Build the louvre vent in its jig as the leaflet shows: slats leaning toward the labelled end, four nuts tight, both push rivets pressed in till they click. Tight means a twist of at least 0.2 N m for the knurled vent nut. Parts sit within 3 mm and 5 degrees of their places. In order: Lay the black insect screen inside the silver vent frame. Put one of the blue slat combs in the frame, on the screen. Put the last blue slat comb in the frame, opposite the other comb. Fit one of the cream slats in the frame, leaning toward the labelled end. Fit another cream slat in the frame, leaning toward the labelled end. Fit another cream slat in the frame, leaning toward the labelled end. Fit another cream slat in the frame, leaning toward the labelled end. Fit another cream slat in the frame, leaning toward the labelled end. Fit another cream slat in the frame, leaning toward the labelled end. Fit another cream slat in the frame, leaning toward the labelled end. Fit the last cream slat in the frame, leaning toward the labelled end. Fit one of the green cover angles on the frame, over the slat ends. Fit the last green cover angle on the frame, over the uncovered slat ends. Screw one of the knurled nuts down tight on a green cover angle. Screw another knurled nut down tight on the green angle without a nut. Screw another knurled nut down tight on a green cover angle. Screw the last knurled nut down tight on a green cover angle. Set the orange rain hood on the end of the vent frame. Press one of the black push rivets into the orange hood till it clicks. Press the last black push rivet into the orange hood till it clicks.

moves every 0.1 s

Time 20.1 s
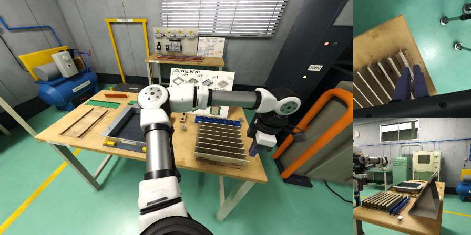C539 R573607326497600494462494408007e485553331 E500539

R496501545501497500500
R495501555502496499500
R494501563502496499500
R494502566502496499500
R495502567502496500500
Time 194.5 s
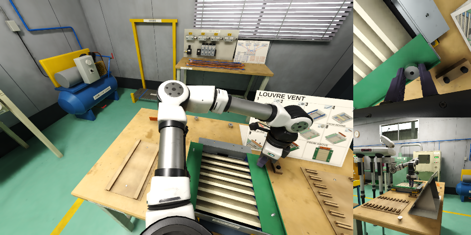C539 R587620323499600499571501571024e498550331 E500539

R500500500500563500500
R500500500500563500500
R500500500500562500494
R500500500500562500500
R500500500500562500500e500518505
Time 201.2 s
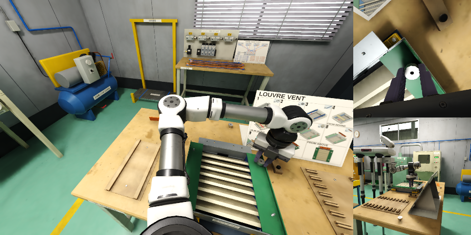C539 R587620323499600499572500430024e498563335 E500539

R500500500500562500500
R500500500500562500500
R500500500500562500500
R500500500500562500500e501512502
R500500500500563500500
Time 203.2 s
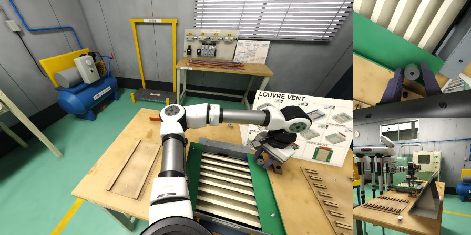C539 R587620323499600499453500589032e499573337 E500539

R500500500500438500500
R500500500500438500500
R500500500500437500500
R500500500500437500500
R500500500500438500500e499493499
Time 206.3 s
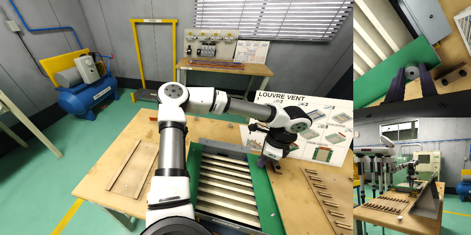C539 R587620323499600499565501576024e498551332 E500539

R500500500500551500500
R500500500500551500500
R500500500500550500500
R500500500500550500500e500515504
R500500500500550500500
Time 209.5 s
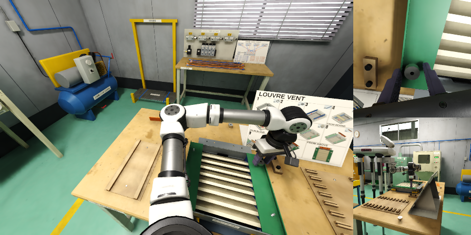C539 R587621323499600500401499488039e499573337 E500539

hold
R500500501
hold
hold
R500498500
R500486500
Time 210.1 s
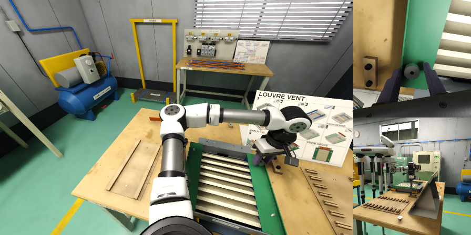C539 R587620323499600500401499488040e499572337 E500539

R499474502500498500500
R494476510500491500500
R488488521500482500500
R482497531500474500500
R478500536500468500500
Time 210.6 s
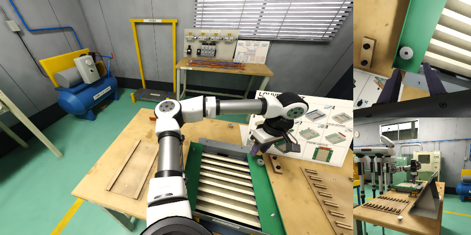C539 R583612329499600500404499471040e494568336 E500539

R475500543500462500500
R472501549500458500500
R469501554500453500500
R466501557500450500500
R465501559500448500500
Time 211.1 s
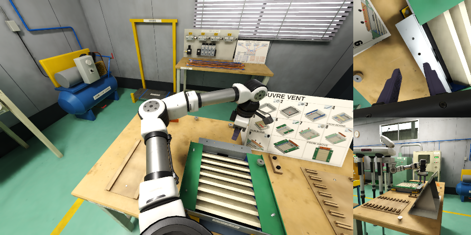C539 R567612356500600499458499409040e482566334 E500539

R465502560500448500500e488499497
R465501560501448500500e492500498
R465501560501448501500e498499499
R466501558501450501500e504500501
R469501555501452500500e508501502
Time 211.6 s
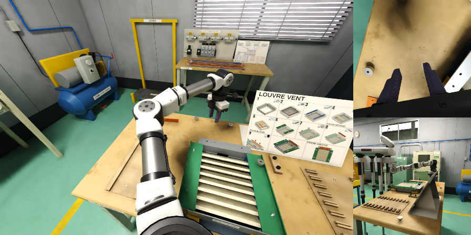C539 R549613387499600499548499412040e479566333 E500539

R471502550501456500500
R474501545500461500500
R479501538501467500500
R482503532501472501500
R487513525501479501500
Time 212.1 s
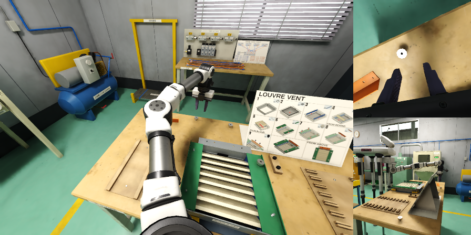C539 R535614409500600499592500462040e487566335 E500539

R491524518501485500500
R496529509500492500500
R499525503
R501515500
hold
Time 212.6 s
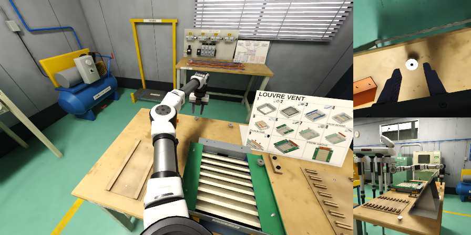C539 R533625414500600498597500475040e490572336 E500539

hold
hold
R499508499
R498516498
R498519497
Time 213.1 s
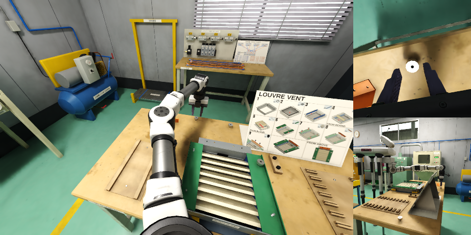C539 R533630413500600499597500475040e488574336 E500539

R499516498
R499513499501500500500
R500512500
hold
hold
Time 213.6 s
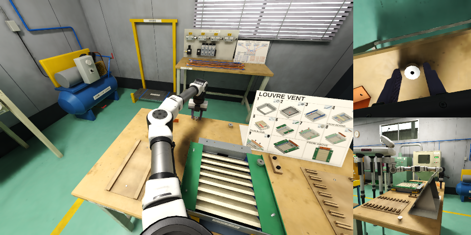C539 R532635413500600499597500475040e486577336 E500539

R500500500
R500500500500500500460
hold
hold
hold
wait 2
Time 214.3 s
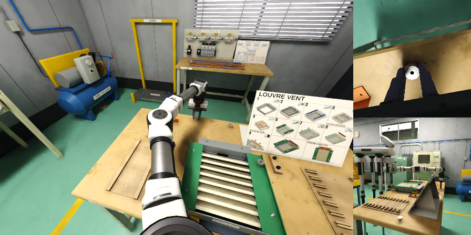C539 R532635413500600499597500475024e486577336 E500539

hold
hold
R500489500
R500476500
R500461500
R500453498500499500500
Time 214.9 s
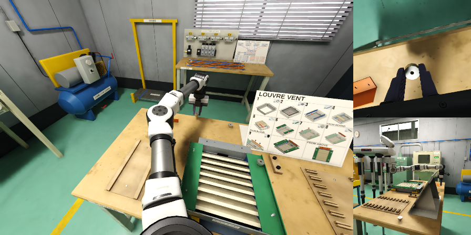C539 R532624413500600500597500475024e487572335 E500539

R498453488500492500500
R496460476500484500500
R494476463499474500500
R494491453499467500500
R492500443499461500500
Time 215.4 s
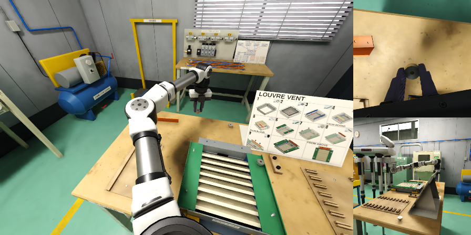C539 R530610396499600500599501516024e473563331 E500539

R491501436499457499500
R491500432499454499500
R491500431499454499500
R491500434499455500500
R491501439499458500500
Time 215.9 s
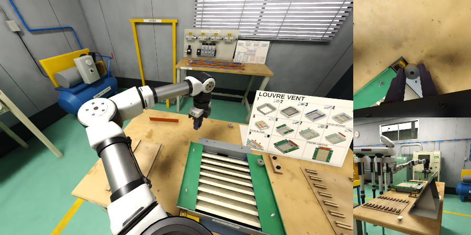C539 R526610362499600501558500581024e451556317 E500539

R493501446499463499500e476488476
R494501453499468499500
R495501461498473499500
R496501469499479500500
R498507479499486500500
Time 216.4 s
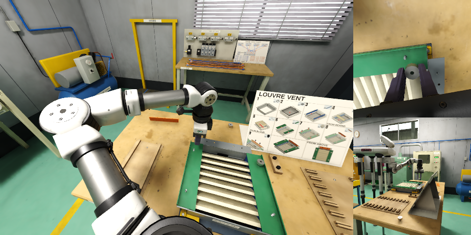C539 R523610342499600500513500599024e441549306 E500539

R499513488499492500500
R499511495
R500504499500499500500
hold
hold
hold
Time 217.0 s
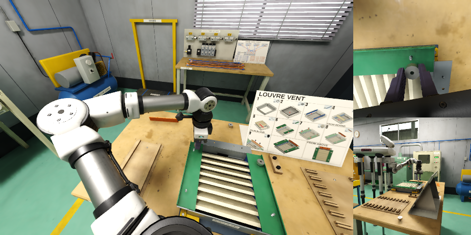C539 R523614340499600499508501600024e440549306 E500539

R494502500
R490504500
R491507500
R496509500
R499511500
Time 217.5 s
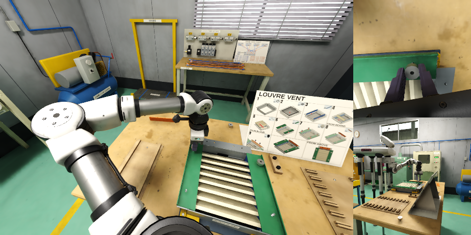C539 R520617340499600499508501600024e438550304 E500539

R500511500
R500507500
hold
hold
R500500500
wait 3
R500501500500524500504
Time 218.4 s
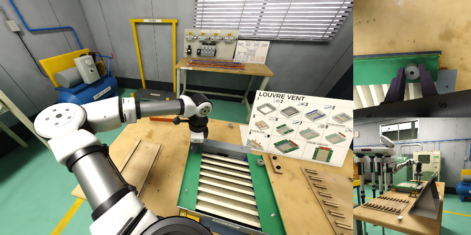C539 R520619340499600499511501599024e438551304 E500539

R500501500500548500500
R500501500500559500500
R500501499500560500500e496522505
R500501499500561500500
R500501499500561500500
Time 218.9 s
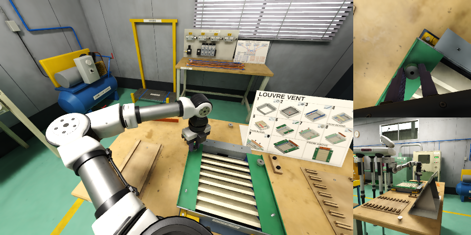C539 R520619340500600500592500540024e437560307 E500539

R500501499499561500500
R500501499499561500500
R500501499499561500500
R499501499500561500500e499519503
R499501499500561500500
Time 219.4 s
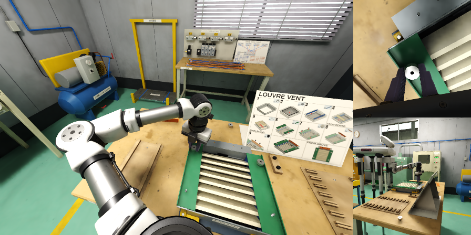C539 R520619340500600500585500447024e436568309 E500539

R499501499500560500500
R499501499500560501500
R499501499500561501500
R499501499499561501500e500498500
R499501499499561501500
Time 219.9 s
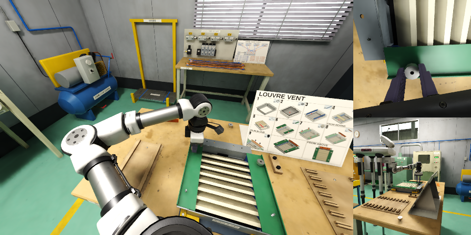C539 R520619340500600500482500402024e436573309 E500539

R499501499500561501500
R499501500500561500500e501506501
R499501500500561500500e500491498
R499501500500560501500
R499501500500560501500
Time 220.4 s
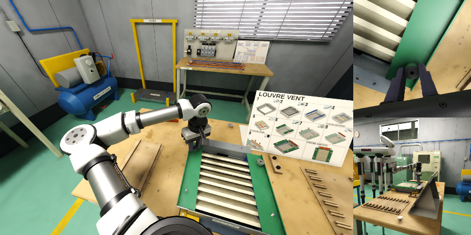C539 R520619340500600500405500469024e436572309 E500539

R499501500500561501500
R499501500500561501500e500493499
R499501500500561501500
R499501500500560501500
R499501500500553501510
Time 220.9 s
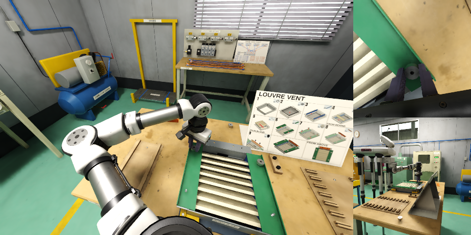C539 R520619340500600499428500569024e436574309 E500539

R499501500500512500508
R499501500500467500500
R500501500500443500500
R500500500500438500500
R500500500500438500500
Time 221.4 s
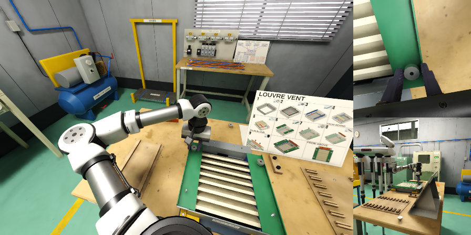C539 R520620340500600500401500510032e436571309 E500539

R500500500500438500500
R500500500500437500500
R500500500500437500500
R500499500500438499500
R500500500500438499500
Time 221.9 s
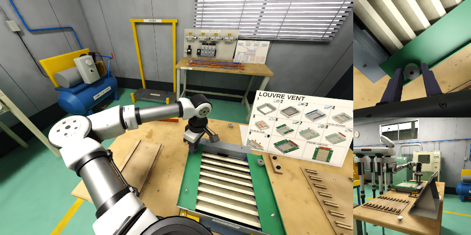C539 R520620340500600500447500415032e436563307 E500539

R500500499500438500500
R500500499500438500500
R500500500500438500500
R500500500500438499500
R501499500500438499500e501493498
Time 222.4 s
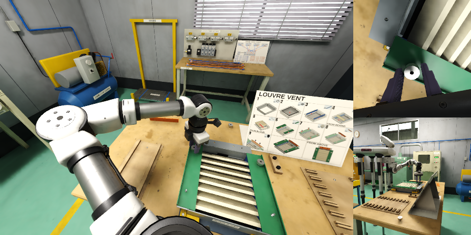C539 R520620340500600500552500415032e438553305 E500539

R500500500500438500500e501496499
R500501500500437500500e501498500
R500500500500437500500e500500500
R500499500500438500500e500498499
R500500500500438500500e500503501
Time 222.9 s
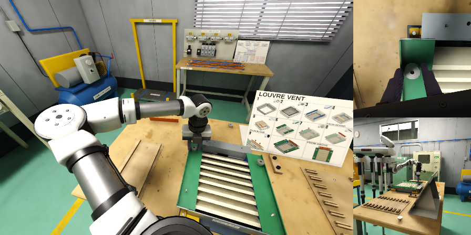C539 R520619340500600499600500510032e438552304 E500539

R500500500500438500500
R501500500500438500500e498504501
R500500500500438500500e500502501
R500500501500438500500
R500500501500437500500
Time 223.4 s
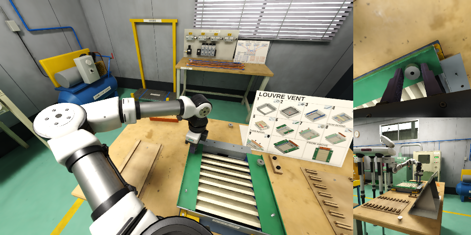C539 R520620340500600499546501589032e438551304 E500539

R500500500500446500487
R500500500500487500500e501498499
R500500500500532500500
R500500500500557500500
R500500500500562500500
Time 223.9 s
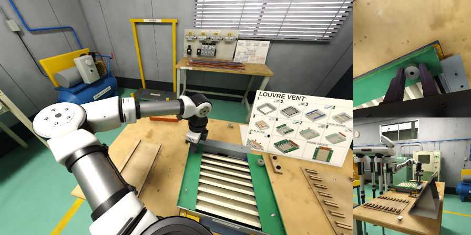C539 R520619340500600499555501584026e438551304 E500539

R500500500500562500500
R500500500500562500500e496522506
R500500499500563500493
R500500499500563500500
R500500499500562500500
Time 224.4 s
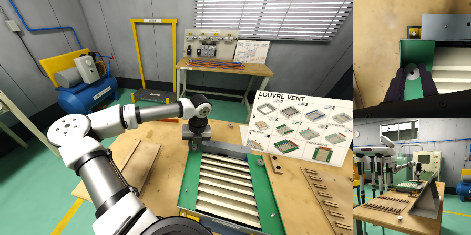C539 R520620340500600499599500488026e437561307 E500539

R500500499500562500500
R499500499500562500500
R499500499500562500500e499518503
R499500499500562500500
R499500499500563500500
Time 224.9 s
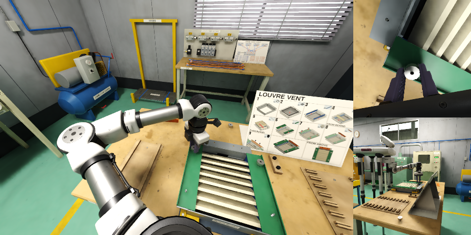C539 R520620340500600500543500410026e436570308 E500539

R499500499500563500500
R499500500500562501500
R499500500500562501500e501501501
R499500500500562501500e499496499
R499500499500562501500
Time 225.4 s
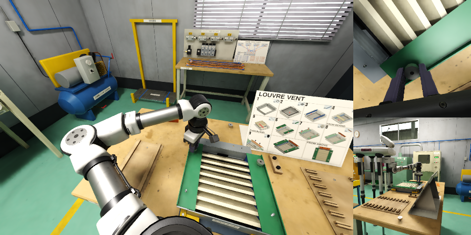C539 R520620340500600500430500429026e436573309 E500539

R499500499500563501500
R499500500499563501500e500497500
R499500500499562501500e499493499
R499500500500562501500
R499500500500562500500
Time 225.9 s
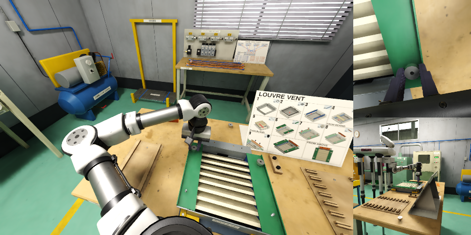C539 R520620340500600499405500532026e436574309 E500539

R499500500500562500500
R499500500500558501510
R499500500500538501507
R499500500500516500500
hold
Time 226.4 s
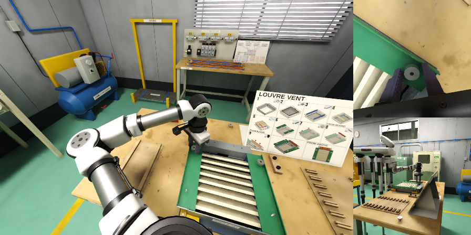C539 R520620340500600499446501584036e437578310 E500539

hold
hold
hold
hold
hold
hold
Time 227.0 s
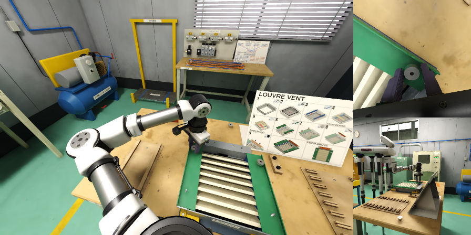C539 R520620340500600499446501584033e437578310 E500539

R500500500500476500500
R500500500500451500500
R500500500500439500500
R500500500500438500500
R500500500500437500500
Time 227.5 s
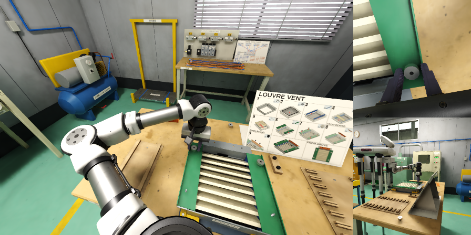C539 R520620340500600499403500522033e436573309 E500539

R500500499500437500500
R500500499500438500500
R500500500500438500500
R500500500500438499500
R500500500500438499500
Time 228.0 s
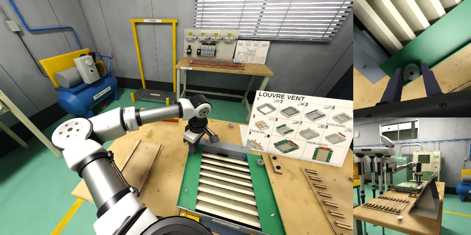C539 R520620340500600499446499416033e436565308 E500539

R500500500500438500500
R500500500500438500500
R500500500500438500500
R500500500500438500500
R500500500500438500500
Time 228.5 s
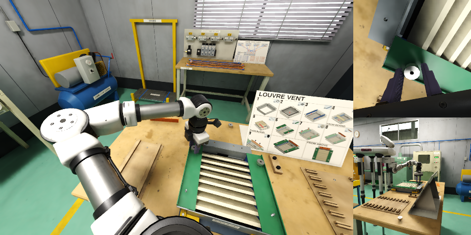C539 R520620340499600499552500414033e437556306 E500539

R500499500500437500500
R500499500500437500500e500498499
R501500500501438499500
R501501500501438500500e499502500
R500500500500438500500e500502501
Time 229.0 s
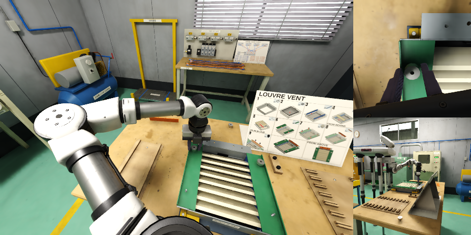C539 R520620340500600500600501509033e438552305 E500539

R500500500500438500500e500499500
R500500500500438500500e499502501
R500500500500438500500
R500500500500438500500e502489497
R500500500500437500500e501495498
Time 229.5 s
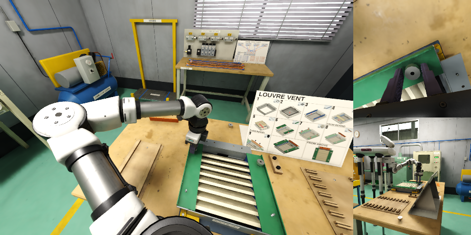C539 R520620340500600499546501589033e438550304 E500539

R500500500500445500487e499503500
R500500501500487500500
R500500500500533500500
R500500500500557500500
R500500500500562500500e496521505
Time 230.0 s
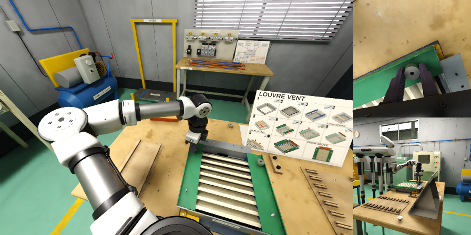C539 R520620340500600499555501583026e437555305 E500539

R500500499500562500500
R500500499500562500500
R500500499500562500492
R500500499500563500500
R500500499500563500500e499519504
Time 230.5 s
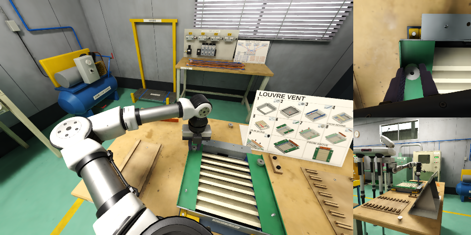C539 R520620340500600500600500498026e436564307 E500539

R500500499500562500500
R499500499500562500500
R499500499500563501500
R499500499500563501500
R499500499500562501500e501514503
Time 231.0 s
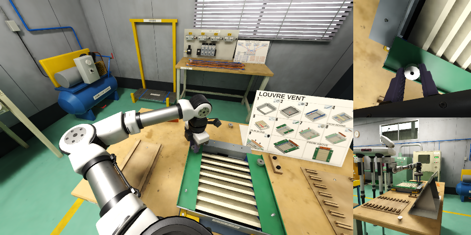C539 R520620340500600500532500405026e436572309 E500539

R499500499500562500500e501506501
R499500499500562501500e499496499
R499500500500562501500
R499500500500562501500
R499500500499563501500e499500500
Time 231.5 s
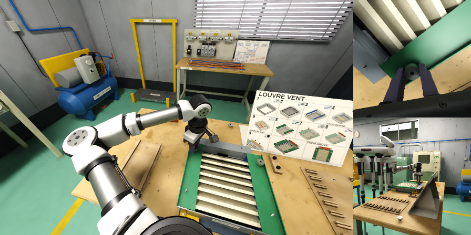C539 R520620340500600500438500422026e436575309 E500539

R499500500500563501500e501490499
R499500500500562501500
R499500500500562501500
R499500500500562500500
R499500500500562501500e499495499
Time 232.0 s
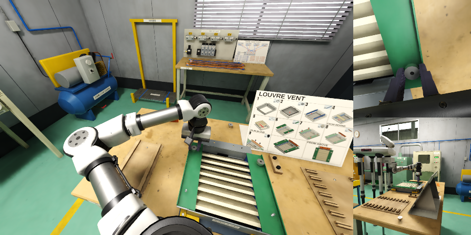C539 R520620340500600500405501532026e436575310 E500539

R499500500500562501500e500491499
R499500500500554501510
R499500500500513500507
R499500500500468500500
R499500500500443500500
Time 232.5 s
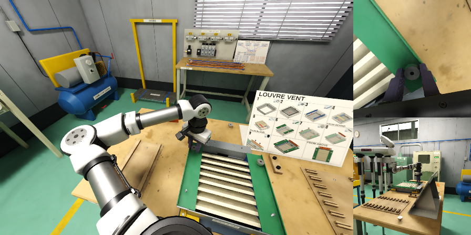C539 R520620340500600500416500554035e436573309 E500539

R499500500500437500500
R500500500500437500500
R500500500499437500500
R500500500499438500500
R500500500500438500500
